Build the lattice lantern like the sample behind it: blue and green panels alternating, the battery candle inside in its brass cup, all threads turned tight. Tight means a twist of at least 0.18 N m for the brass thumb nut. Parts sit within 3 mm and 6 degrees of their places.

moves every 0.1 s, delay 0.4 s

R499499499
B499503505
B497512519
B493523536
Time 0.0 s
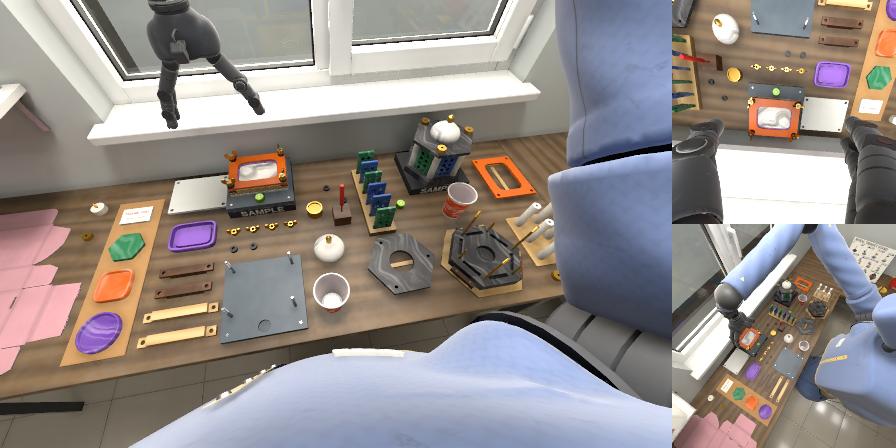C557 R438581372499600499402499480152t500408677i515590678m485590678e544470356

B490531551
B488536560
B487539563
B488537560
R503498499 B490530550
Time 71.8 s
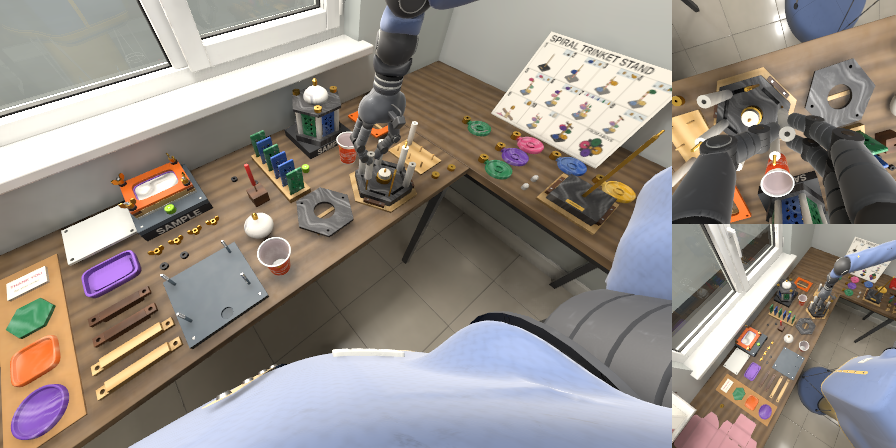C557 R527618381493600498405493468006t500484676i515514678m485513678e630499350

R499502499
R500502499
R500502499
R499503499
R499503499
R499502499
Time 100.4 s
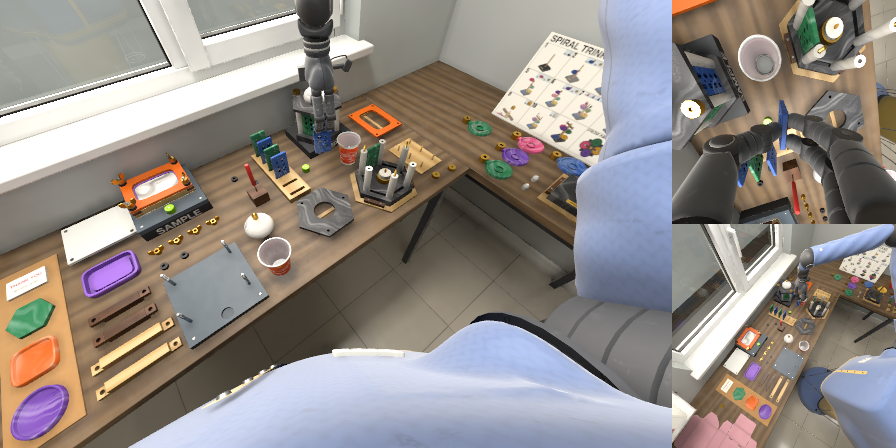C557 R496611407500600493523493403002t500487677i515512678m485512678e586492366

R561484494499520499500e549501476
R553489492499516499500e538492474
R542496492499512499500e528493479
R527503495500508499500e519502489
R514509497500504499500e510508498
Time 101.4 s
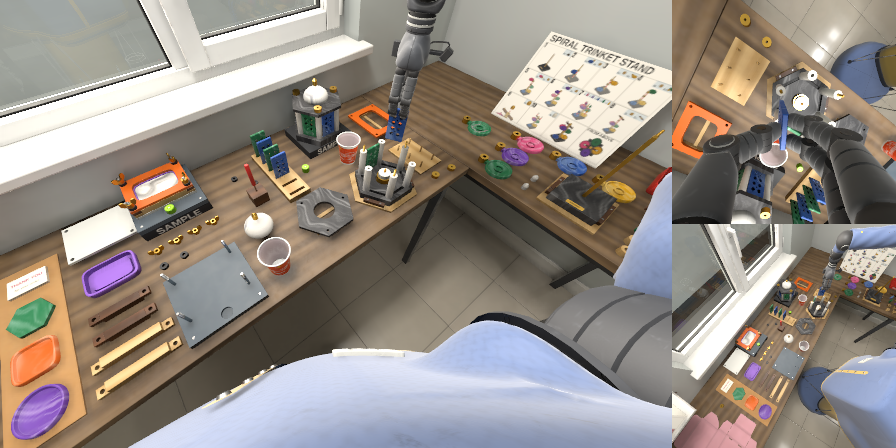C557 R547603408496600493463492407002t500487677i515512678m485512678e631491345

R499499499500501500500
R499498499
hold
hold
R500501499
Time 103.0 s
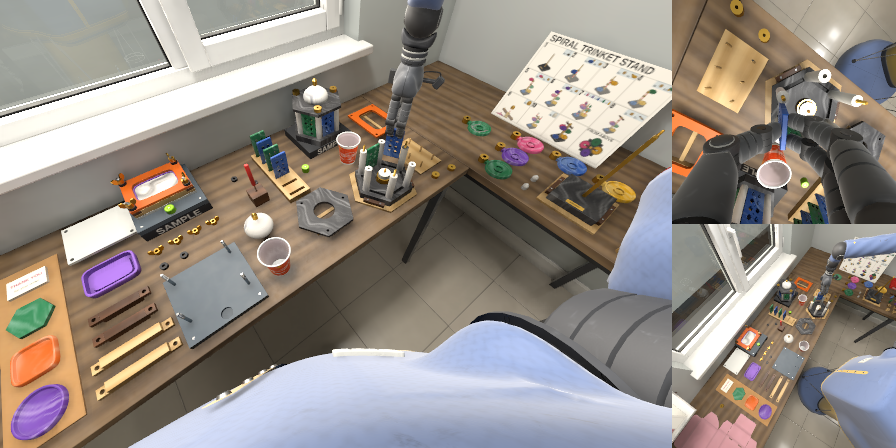C557 R547620407496600492462491408002t500487677i515512678m485512678e631498349

hold
hold
hold
hold
hold
R500499499
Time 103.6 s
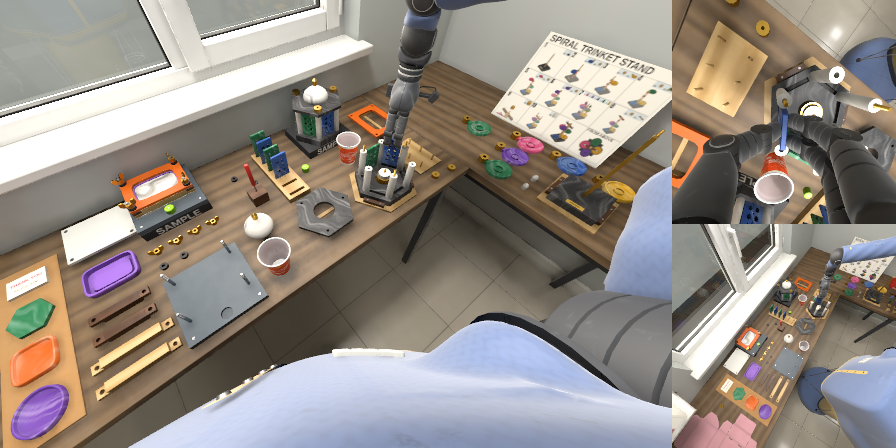C557 R547627407496600493462492408002t500487677i515512678m485512678e631503351

R500501499500499500500
R500502499
R499503499
R499503499
R499503499
R499503499
R499503499
R500502499
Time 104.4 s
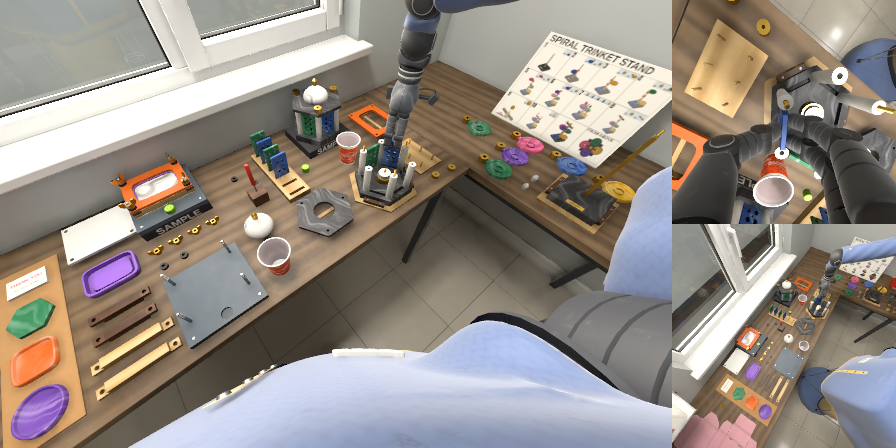C557 R547628407496600493463492407002t500487677i515512678m485512678e631504351

R500502499
R499502499
hold
hold
hold
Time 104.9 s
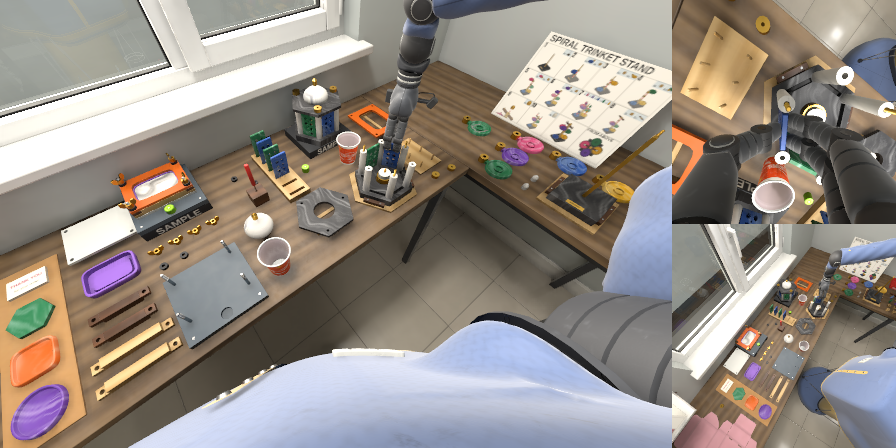C557 R547631407496600493463492407002t500487677i515512678m485512678e631505352

hold
Rt500511495i500492497m500491496
R499499499500501500500t500504499i500497499m500497499
Rt500499500i500501500m500501500
R499497499500499500500t500498500i500502500m500502500
R499488499501498500500t500497500i500503500m500503500e498493498
R496476498501497500500t500496500i500504500m500504500
R482465497500492500500t500494500i500505500m500506500
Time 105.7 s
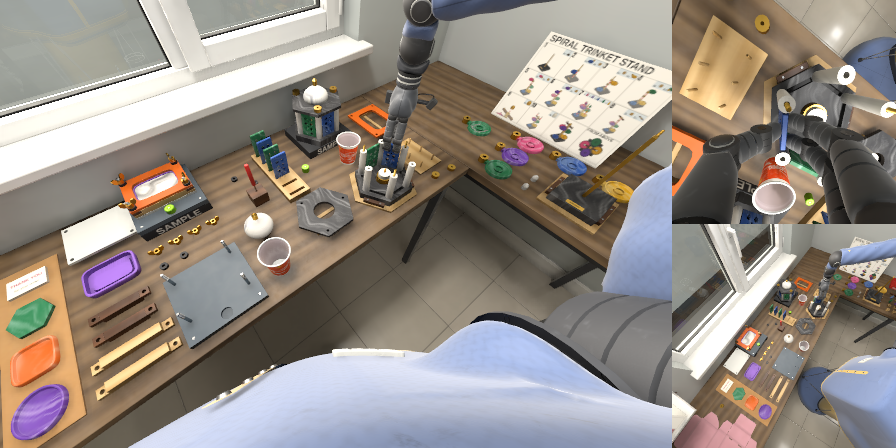C557 R547631407496600493463492408003t500486677i515513678m485512678e631506352

R466464495500487500500t500496500
R449475495501484499500e460481515
R438490493500481499500e450486521
R434499493500479500500e445492522
R435502494500478500500e445494520
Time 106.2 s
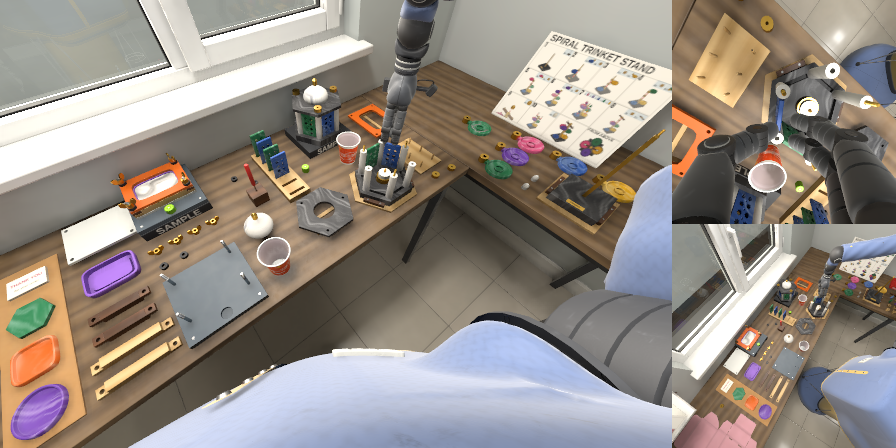C557 R542621407496600493472492404015t500480677i515518678m485518678e629500351

R436502493500477500500e443497519
R435501492500477500500e442498517
R435502493501478501500e441499514
R434502493500478501500e440498510
R435503493500479500500
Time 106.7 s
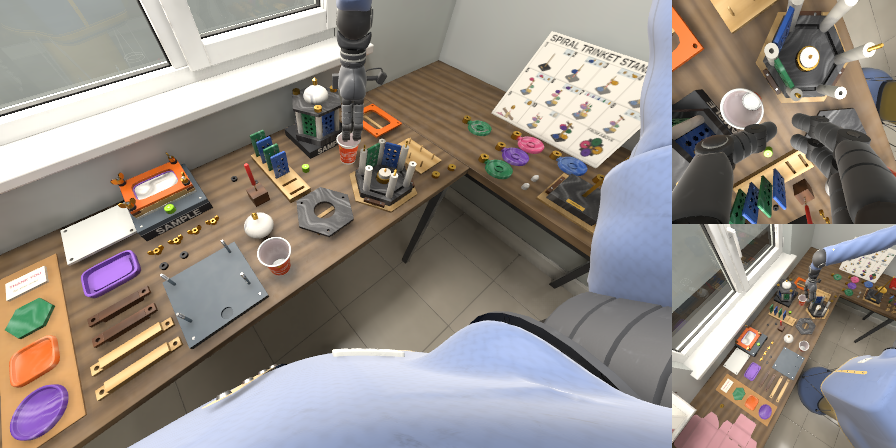C557 R509617404500600493509493401018t500479677i515519678m485520678e602492361

R438504493500481500500
R447507494500485501500
R458511495500489501500
R474514497500493501500
R487513498501496501500e485509503
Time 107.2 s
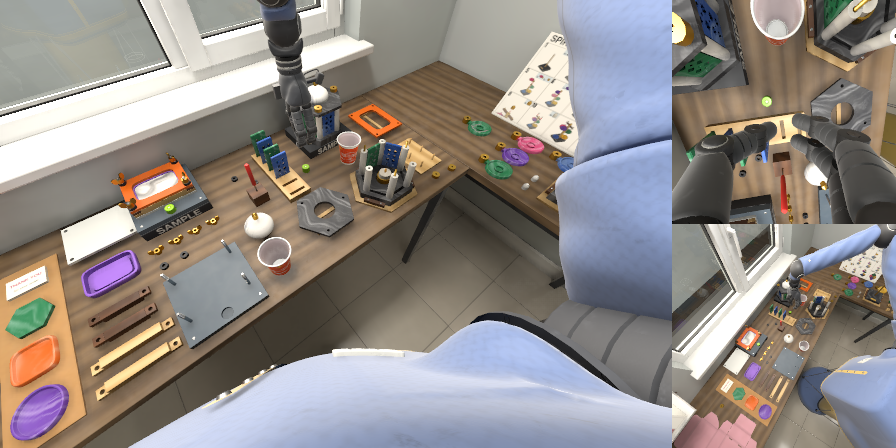C557 R474620400504600493549492413018t500479677i515519678m485520678e568490367

R496510499
R499506499
R499503499500500500500
hold
hold
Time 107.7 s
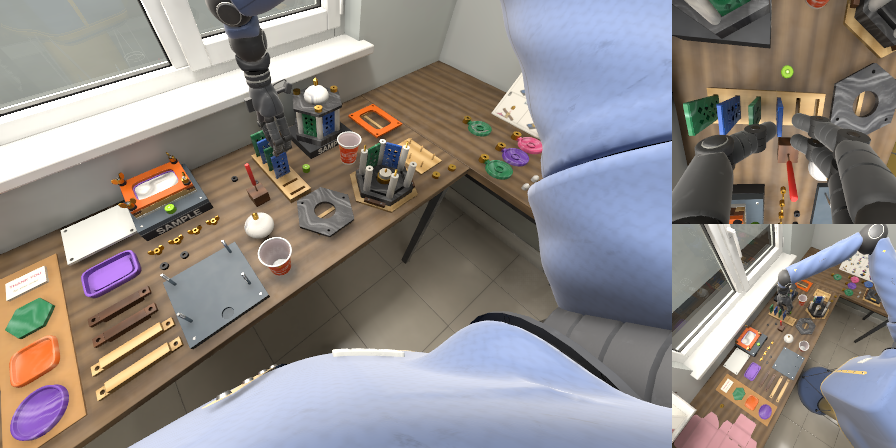C557 R458626399504600494562492422018t500479677i515519678m485520678e549494369

hold
hold
hold
hold
hold
R500506499
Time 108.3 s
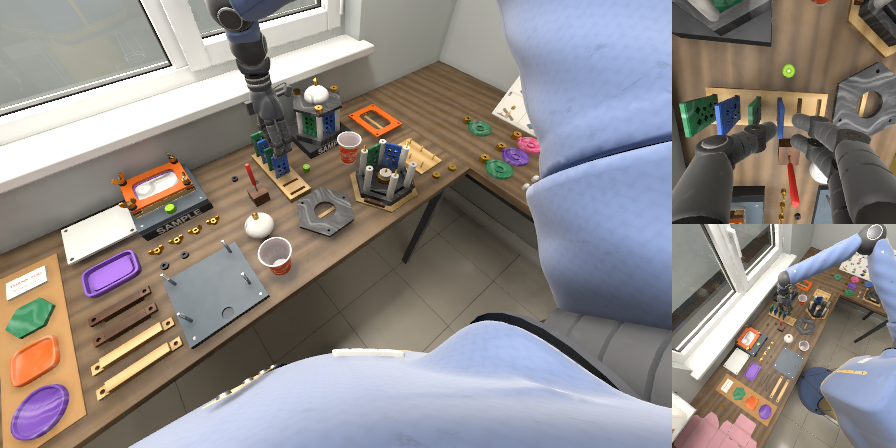C557 R458628399504600494562493422018t500479677i515519678m485520678e548495369

R500513500
R499515500
R499513499
R499507498
hold
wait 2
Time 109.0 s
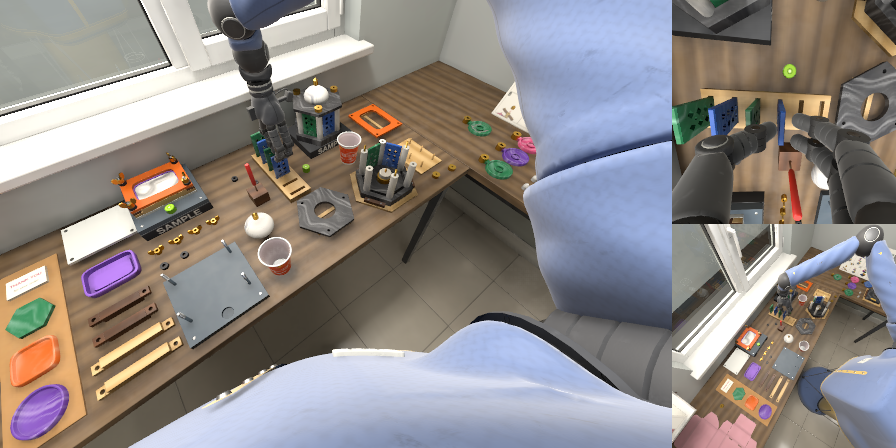C557 R458632399504600494562492422018t500479677i515519678m485520678e548498371

Rt500505500i500496500m500495500
Rt500506500i500495500m500494500
Rt500506500i500495500m500494500
Rt500506500i500495500m500494500
Rt500506500i500495500m500494500
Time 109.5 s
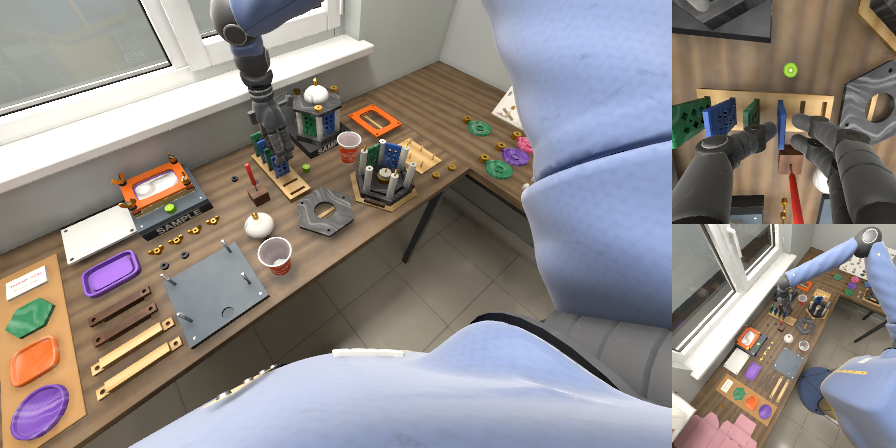C557 R458635399504600494562493422017t500479677i515519678m485520678e548499371

Rt500501500i500498500m500499500
Rt500506497i500496498m500495497
Rt500511494i500492496m500491495
R499498499t500516492i500489495m500488494
R500490499
R503480498500499500500
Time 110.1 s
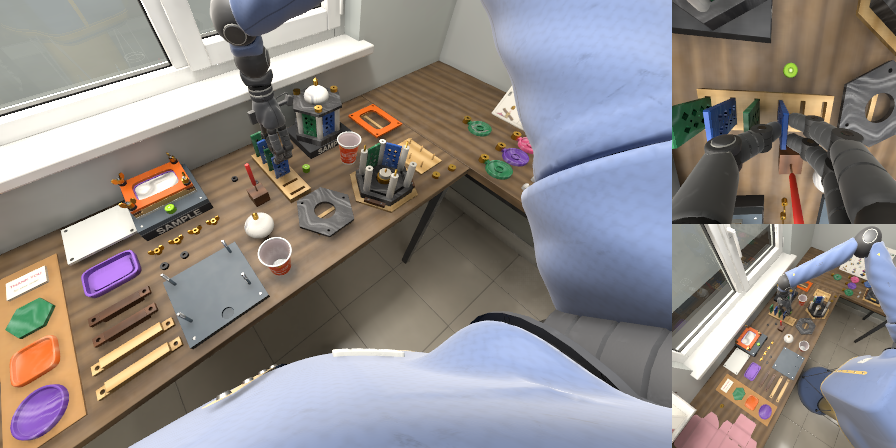C557 R458634399504600494562493422005t500486678i515514679m485513679e548499371

R516475496500494500500m500489496
R531474495500488500500i500489496e527476491
R545473494500481501500e538472488
R552472492500477500500e544471485
R555474491500474500500e545472483
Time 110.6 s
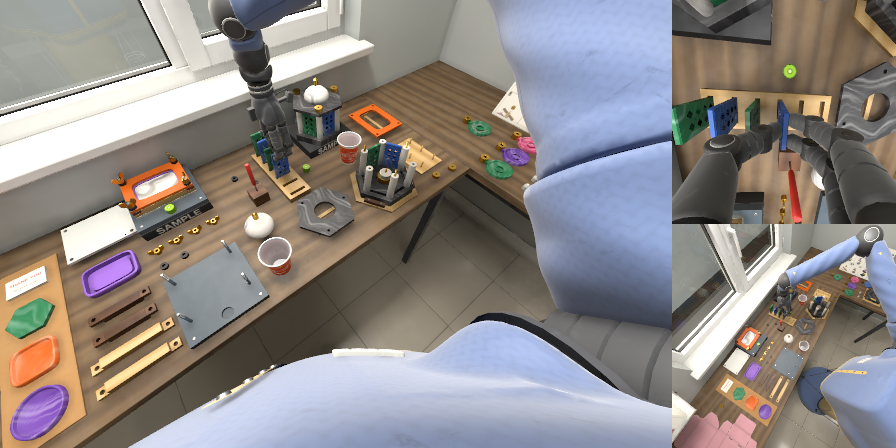C557 R459631399504600494563493422002t500488676i515513678m485512678e549497370

R555475491500472500500e545472480
R555475491500472499500
R555476491500472499500
R555477492500473499500
R553478492499476498500
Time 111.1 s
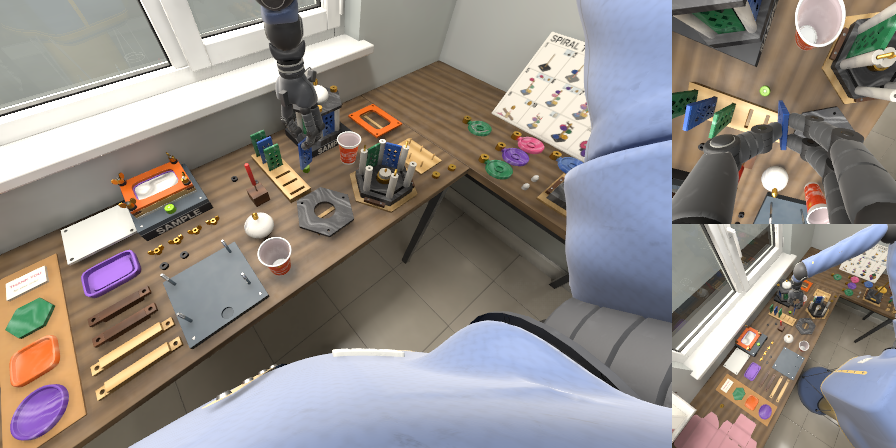C557 R483617396504600497586494450002t500488676i515513678m485513678e570481363

R545482492499482498500e540498484
R534488493500487498500e540514494
R524495496500492499500e531519500
R515499497499495499500e519515502
R506502498e507510504
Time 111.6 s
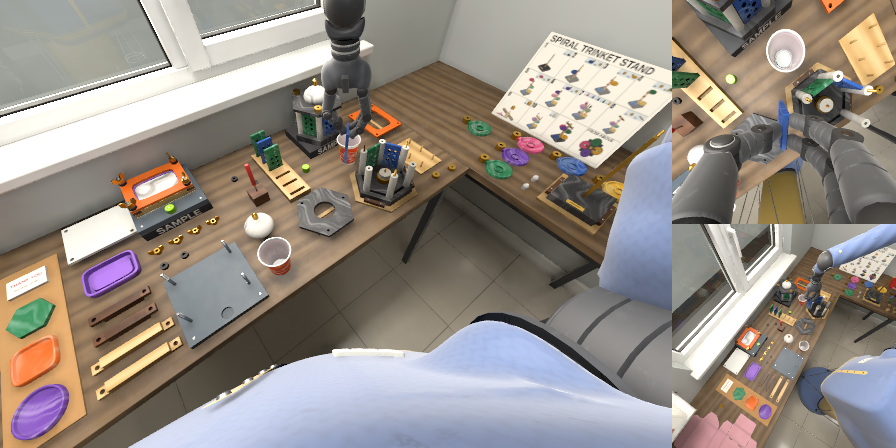C557 R513605392505600500600495498002t500488676i515513678m485513678e596469349

R501504498
hold
R499500499
hold
hold
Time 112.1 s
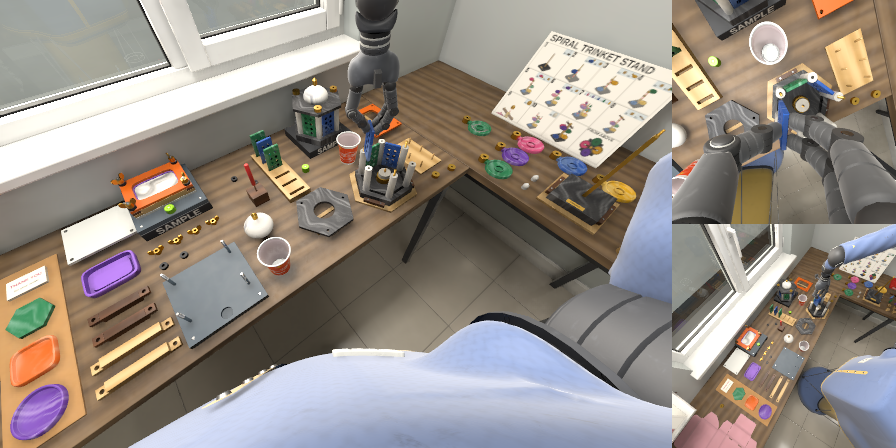C557 R525603390506600501599494514002t500488676i515513678m485513678e611474347

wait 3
R498501498501499498500
R496504498502498497500
R496507498
R498509499
R500516499
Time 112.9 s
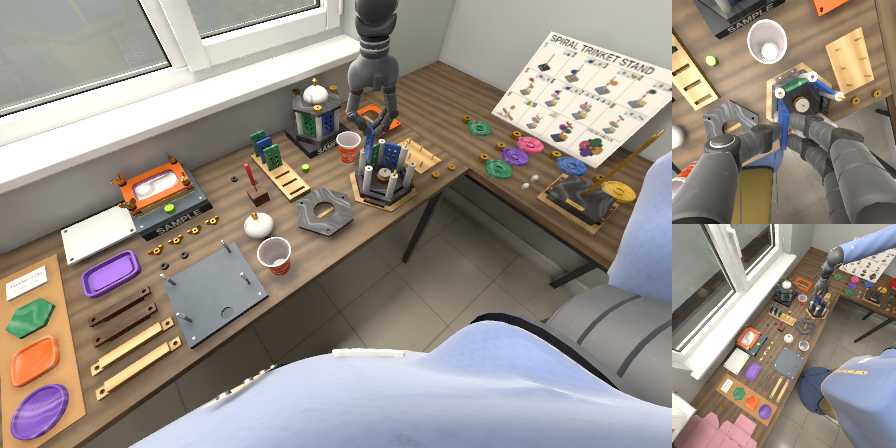C557 R525604390507600501599493513002t500488676i515513678m485513678e611475348

R500525499
R499532498t500514494i500488495e504532518
R499533498e505537519
R500530499
R499521499
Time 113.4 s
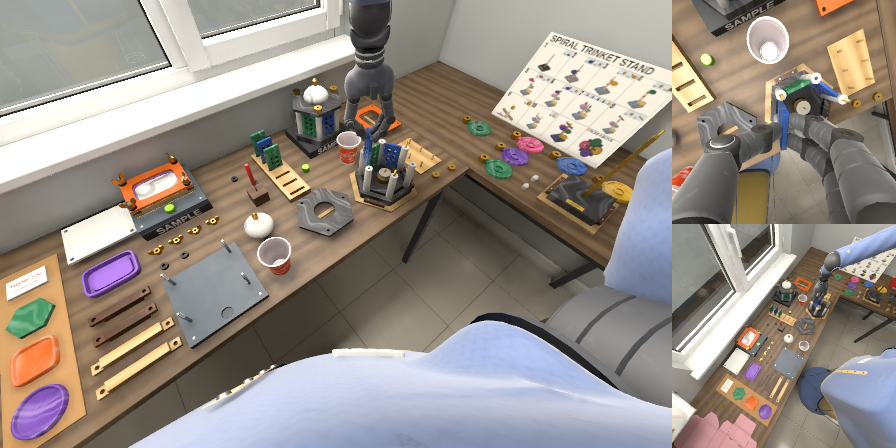C557 R524610390509600502598490515002t500488676i515513678m485513678e607477351

R499510498
hold
hold
hold
hold
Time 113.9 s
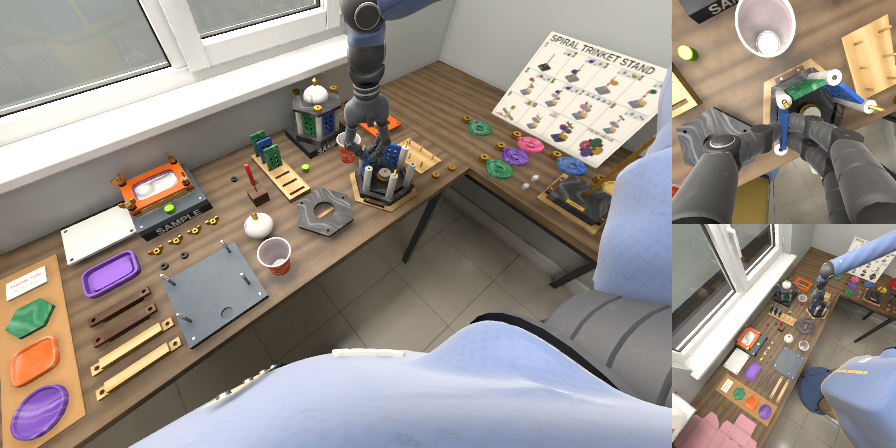C557 R524625390509600502598491515002t500488676i515513678m485513678e608490358

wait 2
R499499499
R499500499
R499501499
R499502499
R499503499
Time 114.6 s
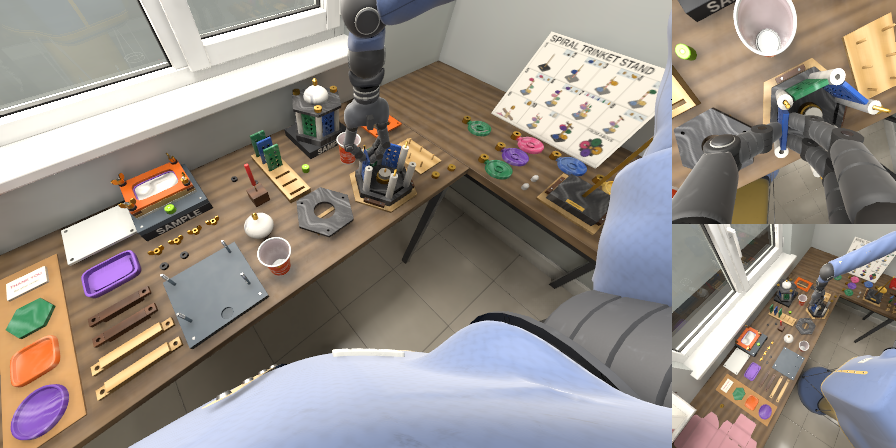C557 R524627390509600502598491515002t500488676i515513678m485513678e608491358

R499503499
R500503498
R500504498
R499504499
R499503499
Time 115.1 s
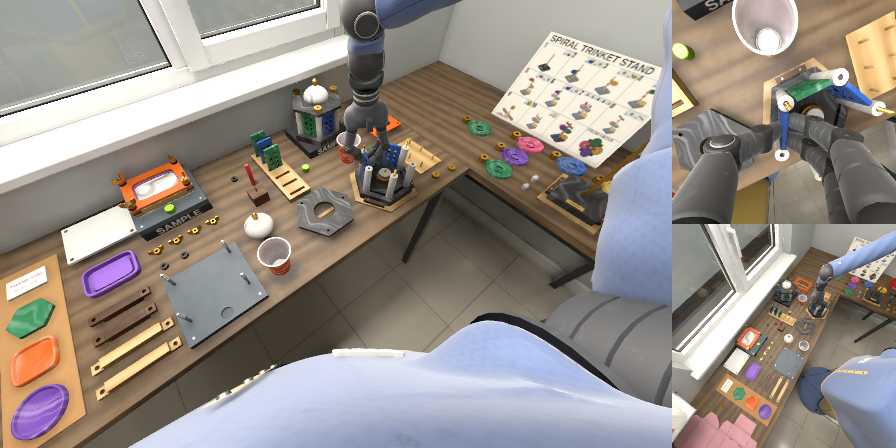C557 R524629390509600502598491515002t500488676i515513678m485513678e608492359

R499501499
R499500499
hold
hold
R499499499
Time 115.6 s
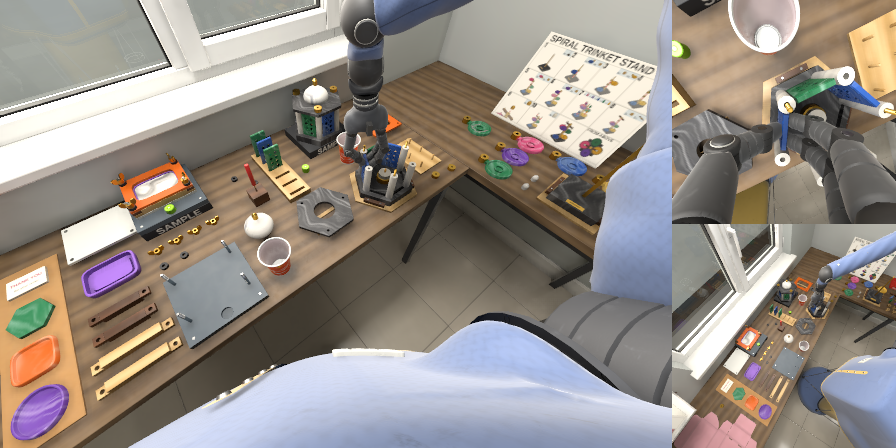C557 R524632390509600502598491515002t500488676i515513678m485513678e607494360

hold
hold
hold
R499498499
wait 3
R500500499t500510496i500492497m500492497
R500500499500501500500t500503499i500498499m500498499
Rt500499500i500501500m500501500
R500499499500499500500t500498500i500502500m500502500
R499490499500500500500t500496500i500503500m500503500
R498478499500503500500t500495500i500504500m500504500
R491465501500507500500t500494500i500505500m500505500
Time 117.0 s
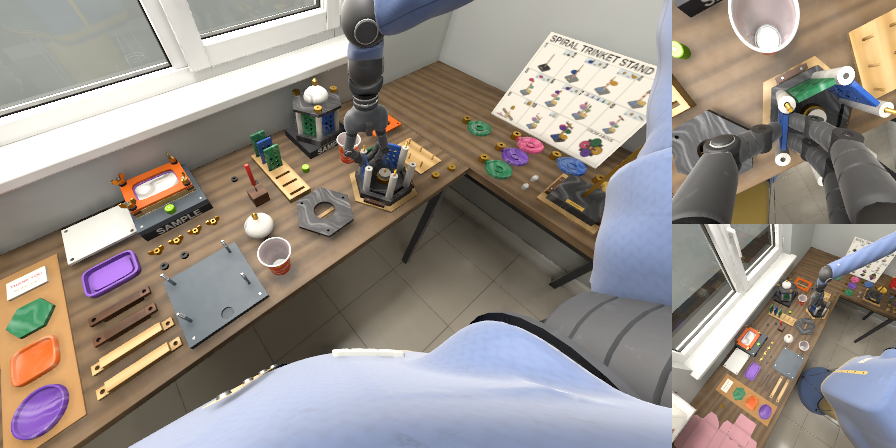C557 R524632390509600502599491514004t500487677i515513678m485513678e607494360

R482458503500512500500e489481495
R464466507500517500500i500502500m500502500e474485503
R450482511500520500500e459497513
R442496514500521501500e451507519
R440504514500523501500
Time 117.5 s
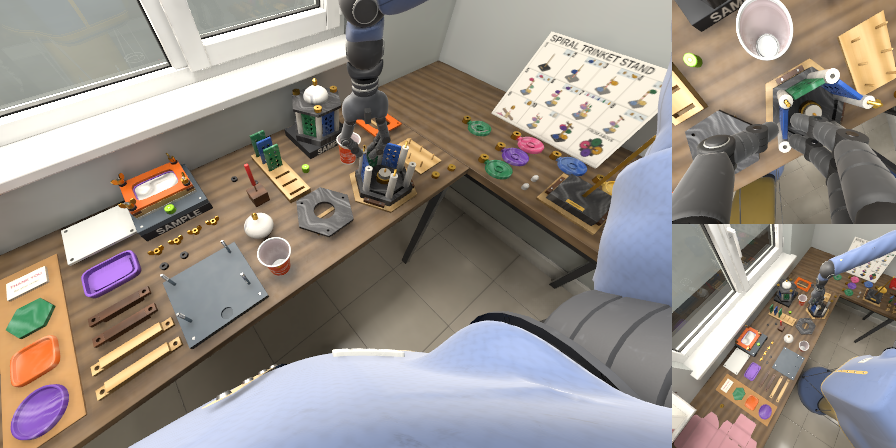C557 R522621391509600502599491507015t500480677i515518678m485518678e608490358

R441506513501524501500
R442506512501524501500
R442505512501523501500
R441505512500522501500e448519512
R442507512500520501500e447518509
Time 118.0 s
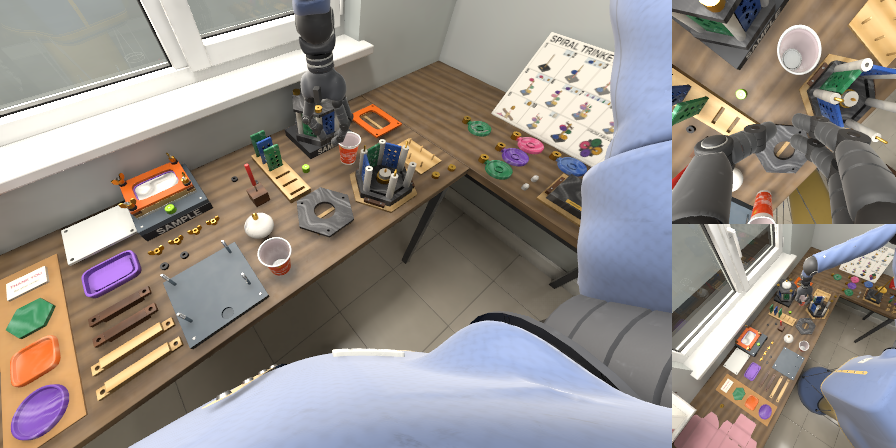C557 R494616398508600497594492468018t500479677i515520678m485520678e586488364

R445509512501518500500e446512504
R456511510501515500500e453507500
R468513507501510501500e466509500
R483513503501506501500
R493512501501504501500
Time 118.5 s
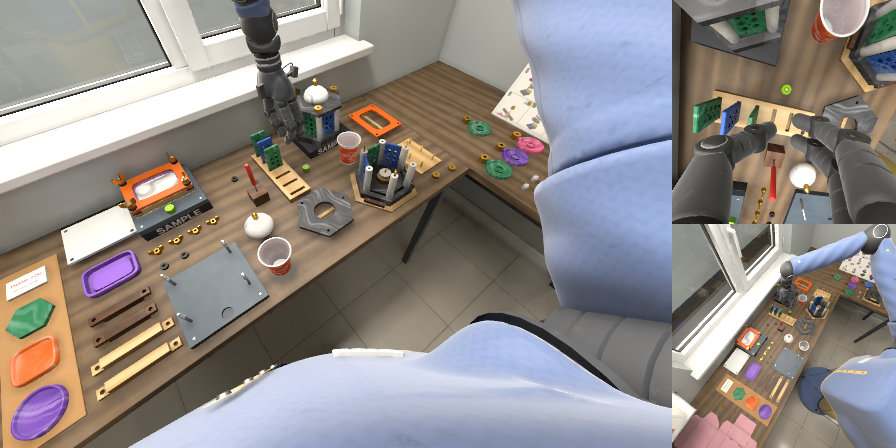C557 R463620405506600494573492432018t500479677i515520678m485520678e557497371

R498509500
R499507499
hold
hold
hold
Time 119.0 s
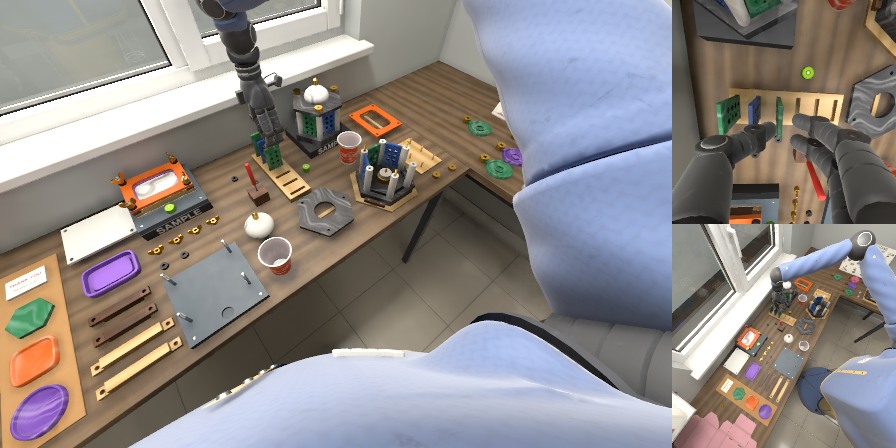C557 R451627408505600493562492422018t500479677i515520678m485520678e542502371

hold
hold
hold
hold
R500506500
R500512501
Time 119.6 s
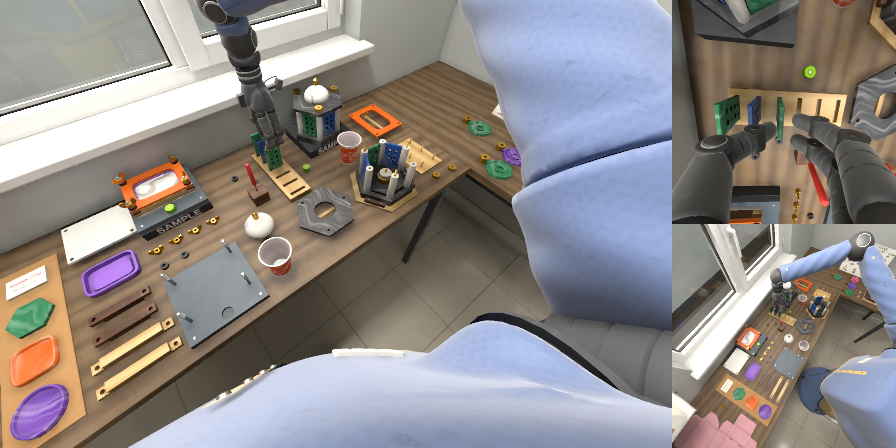C557 R451628408504600494562492422018t500479677i515520678m485520678e542503372

R500515501
R499513500
R499508498
hold
hold
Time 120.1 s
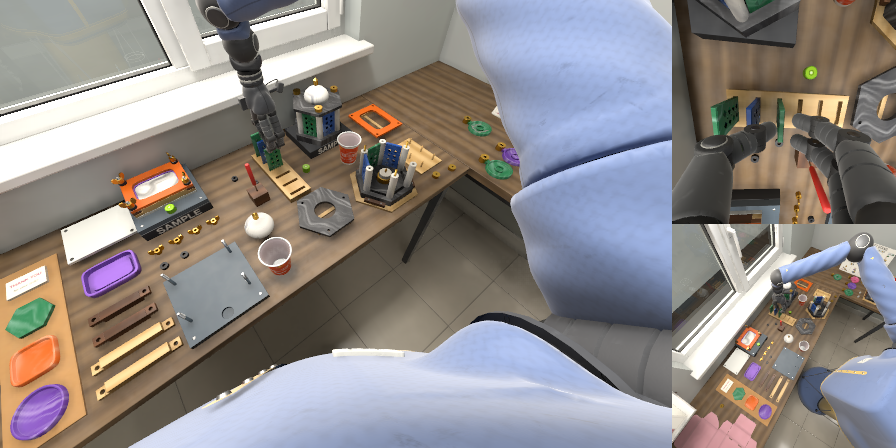C557 R451631408504600493562492422018t500479677i515520678m485520678e542505373

hold
Rt500505500i500496500m500495500
Ri500495500
Rt500506500i500495500m500495500
Rt500506500i500495500m500494500
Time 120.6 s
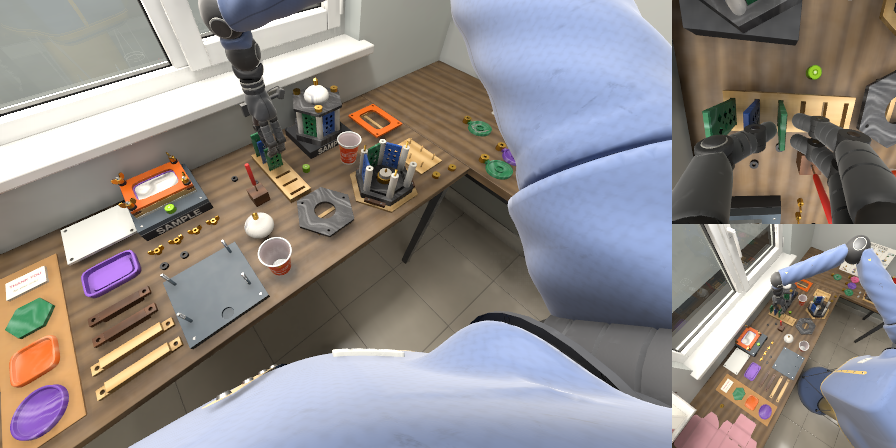C557 R451635408504600494562492422018t500479677i515520678m485520678e541507373

Rt500505500i500495500m500495500
Rt500501500i500495500m500494500
Rt500504498i500497499m500497499
Rt500510496i500494497m500494497
Rt500516493i500491496m500491495
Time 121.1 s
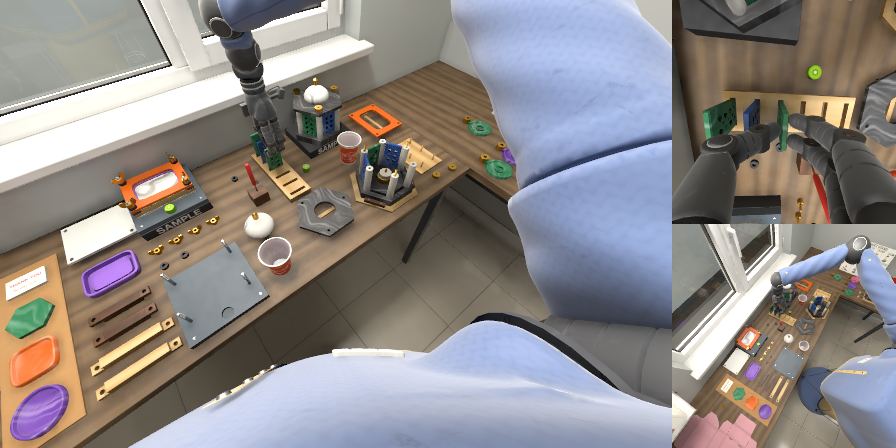C557 R451635408504600494562492422007t500485677i515515678m485514678e541507373

Rt500516493i500490495m500490495
R499497499t500516493i500489495m500488495
R499488499t500515493
R501476499500499499500
R506463498500496500500
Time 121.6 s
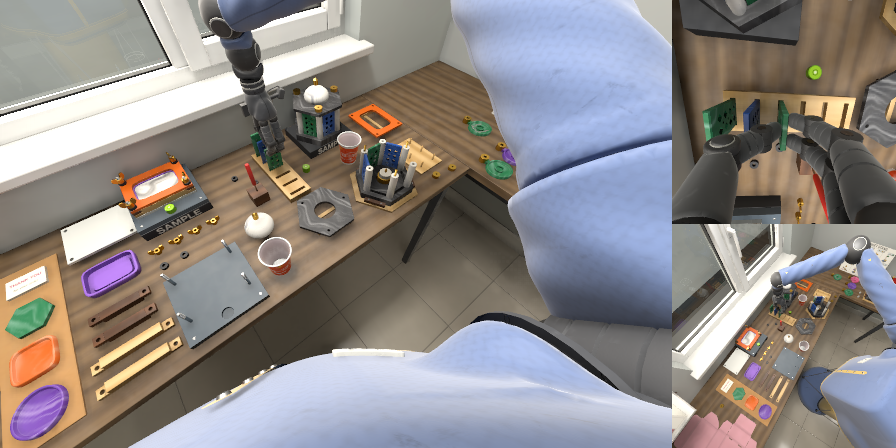C557 R451635408504600494562492422003t500487677i515513678m485512678e541507373

R514454497500492500500
R531453495500489500500e527465489
R545459493500487500500e540465488
R556469491500485500500
R561478491500483500500
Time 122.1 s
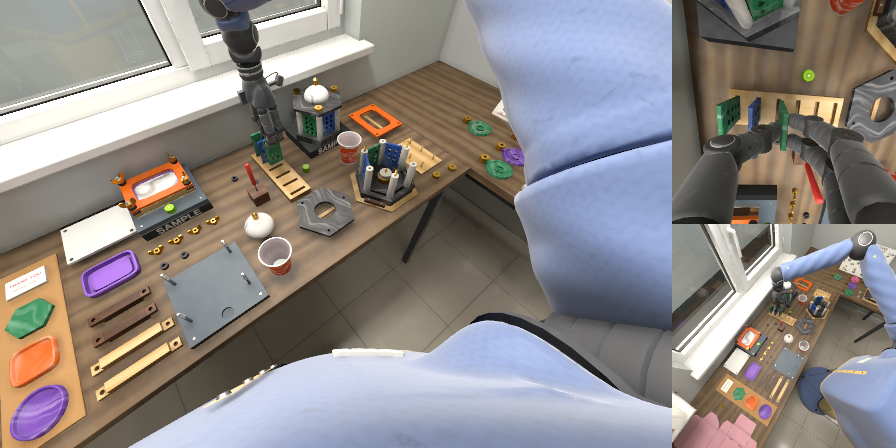C557 R453623408504600494565493425002t500487677i515513678m485512678e543502371

R563484491499483499500
R563485491499483499500e551483484
R562485490499482499500e552483481
R563484490500481499500e552486479
R563484491500481499500e552488477
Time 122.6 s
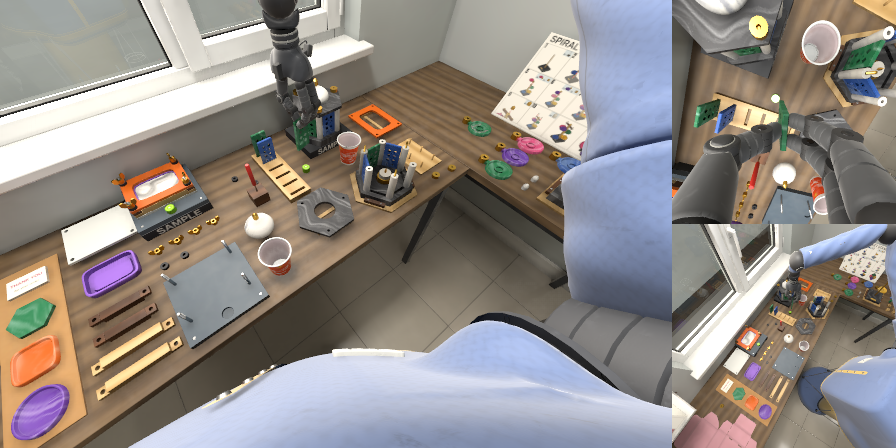C557 R477607405505600497582494443002t500487677i515513678m485512678e568484365

R563485491499482499500e551491476
R563485490499483499500e550492474
R563485490499484499500e549494472
R562488490500485498500e548498472
R561494491500486498500e546504473
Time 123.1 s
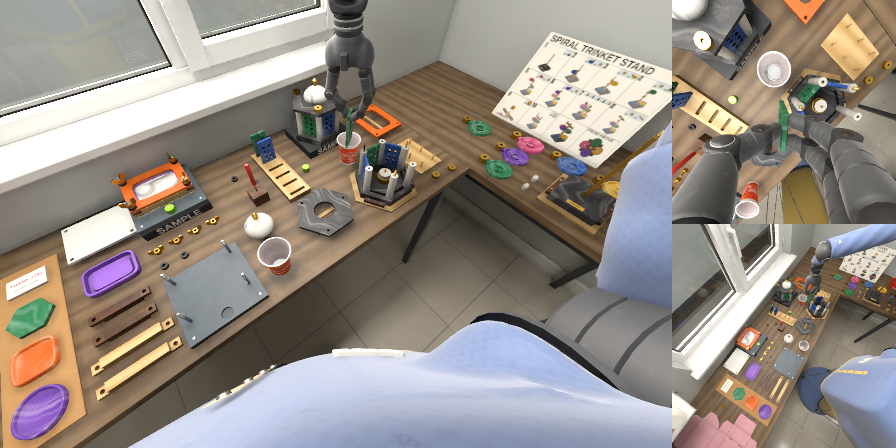C557 R515598400506600499597494477002t500487677i515513678m485512678e598475353

R549507493499489499500e536510482
R535519495499492499500
R518521497500494498500
R507518498500496498500
R500511499
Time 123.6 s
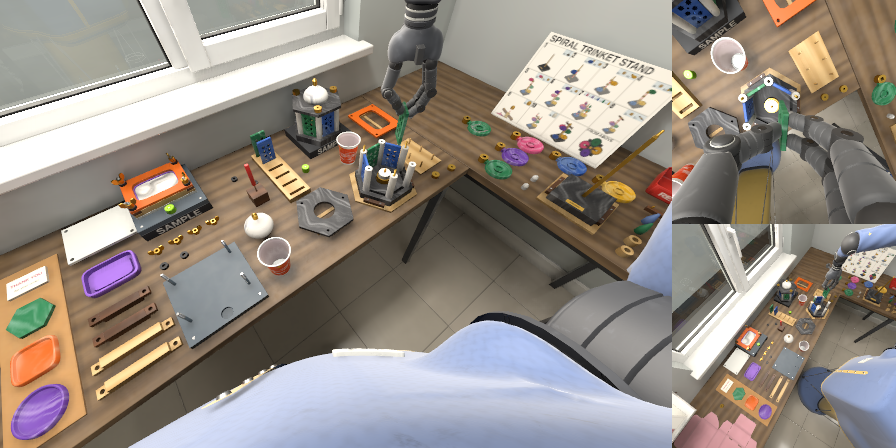C557 R549594396506600501600494506002t500487677i515513678m485512678e626473337

R499507499
hold
hold
hold
hold
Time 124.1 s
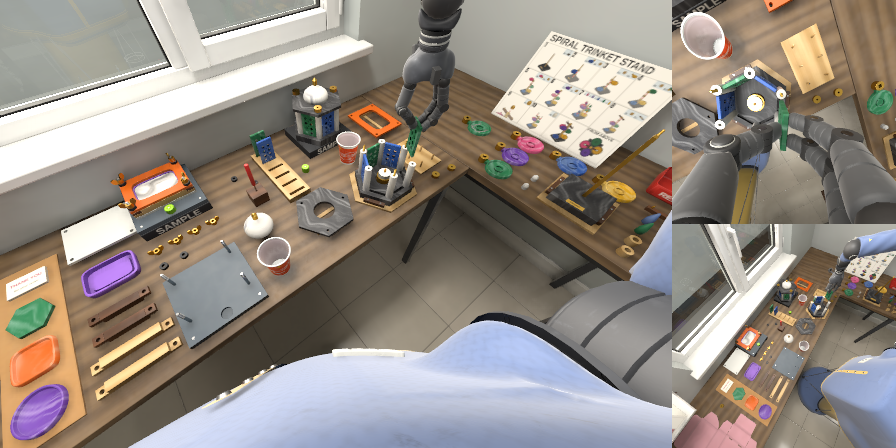C557 R556604395508600501599492514002t500487677i515513678m485512678e633478336

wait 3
R499502498
R499506498500499500500
R499507498
R499509498e506515506
R499516499e509525510
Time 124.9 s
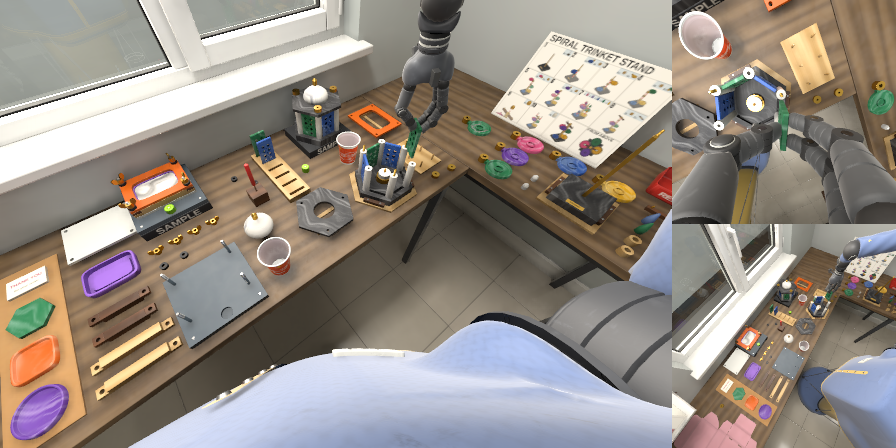C557 R556604395508600501599492514002t500487677i515513678m485512678e633479336

R499525499
R500531499
R499532499
R498527498e505525511
R499520498e509528509
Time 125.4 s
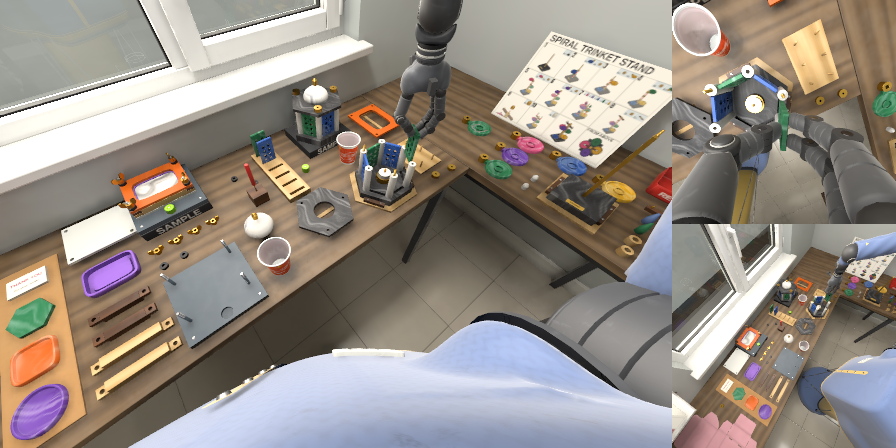C557 R556610395508600501599492515002t500487677i515513678m485512678e634485339

R500510499e508520505
hold
R499498499501500500500
hold
hold
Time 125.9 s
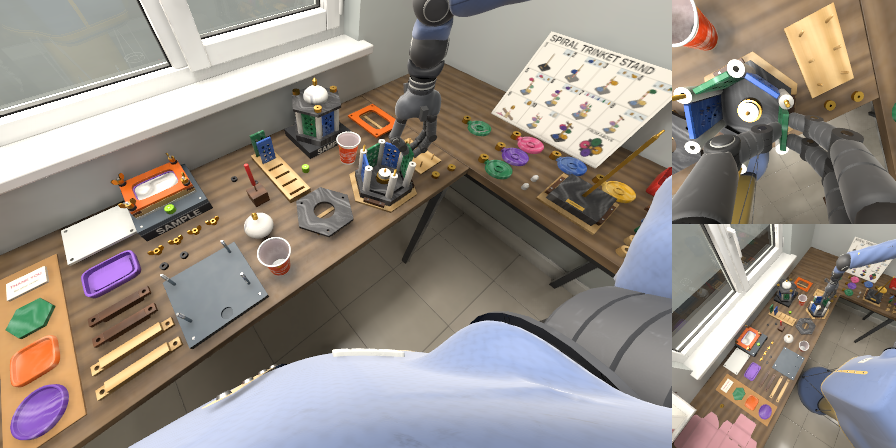C557 R556626395508600501599492515002t500487677i515513678m485512678e636497345

hold
hold
hold
R500499498
R500501498
R500502498
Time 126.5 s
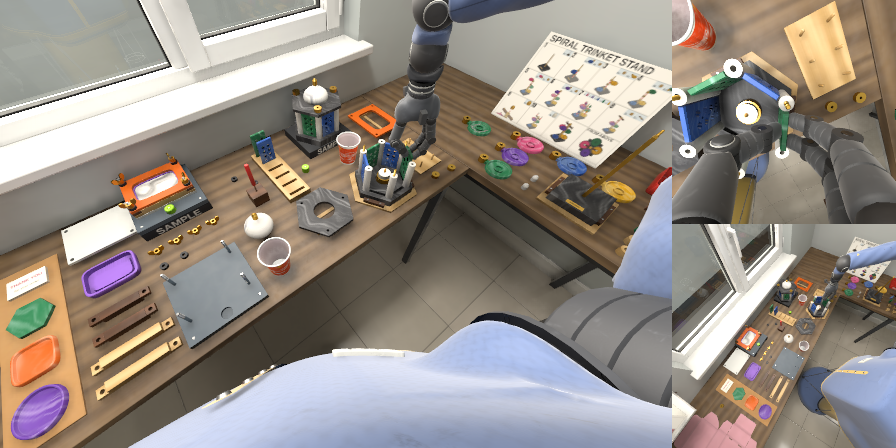C557 R556627395508600501599492515002t500487677i515513678m485512678e636498346

R499503499
R499503499
R499503499
R499503499
R499503499
R499503499
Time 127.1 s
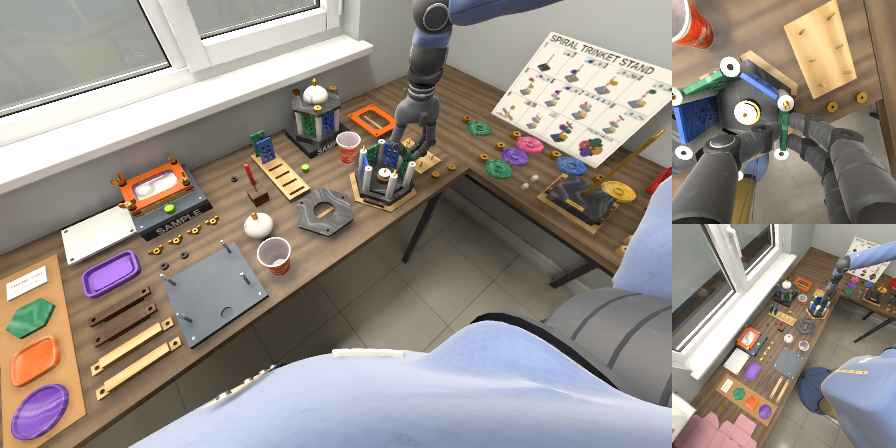C557 R556629395508600501599492515002t500487677i515513678m485512678e636499346

R499502499
hold
hold
Rt500508497i500494498m500494498
R500499499500501500500t500501500i500499500m500499500
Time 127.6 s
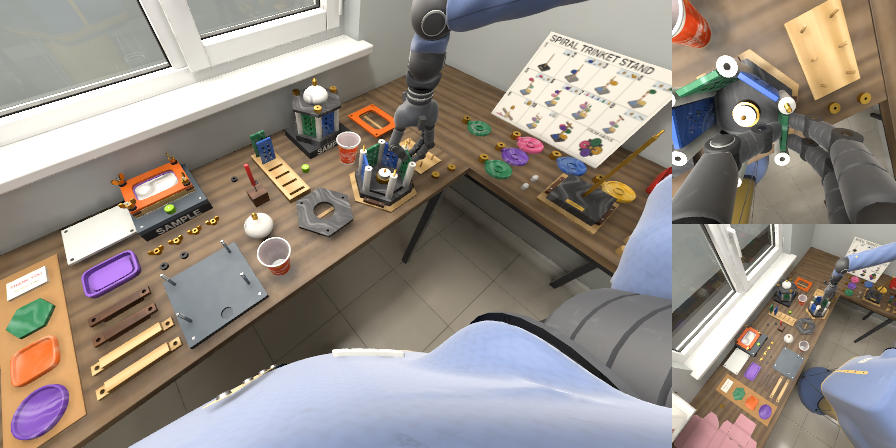C557 R556632395508600501599492515002t500487677i515513678m485512678e636501347

Rt500498500i500501500m500501500
R499497498500499500500t500497500i500503500m500503500
R499488498500500500500t500496499i500504499m500504499
R497475499500502500500t500494500i500506500m500506500
R489460501500506500500t500495500i500504500e496481494
R479451503500509500500m500503500e485475498
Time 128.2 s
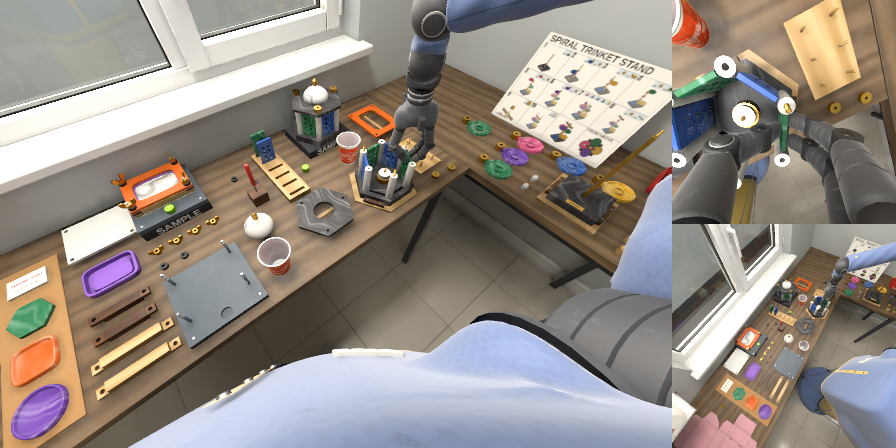C557 R557632395508600501599492514006t500485677i515514678m485514679e636501347

R461459506500512500500e470478509
R446475509500514500500e457486521
R438492512500515500500e449496528
R436502512500516500500e447503530
R436507511500517500500e446508529
